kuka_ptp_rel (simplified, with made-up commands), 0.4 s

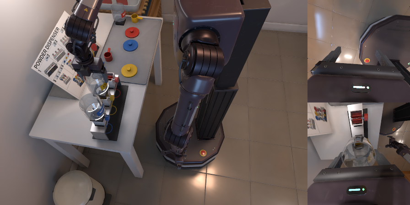R joints 110 -5 -112 76 -71 25 91, 484 75 1048, 0 0 -100, -99 16 0, 92. L joints 16 25 -121 44 -2 -14 119, 116 275 471, 0 0 -100, 0 -100 0, 110. Torso joints 805. Base. Camera 198 645 1807, 4 -50 -87, -100 2 -6

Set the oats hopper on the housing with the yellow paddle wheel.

R: PTP_REL {A1 -0.19, A2 -1.10, A3 0.01, A4 -1.19, A5 -0.12, A6 0.25, A7 -0.04}
R: GRIP(81.8)
L: PTP_REL {A1 -0.01, A2 -0.01, A3 0.00, A4 -0.07, A5 0.01, A6 0.08, A7 0.00}
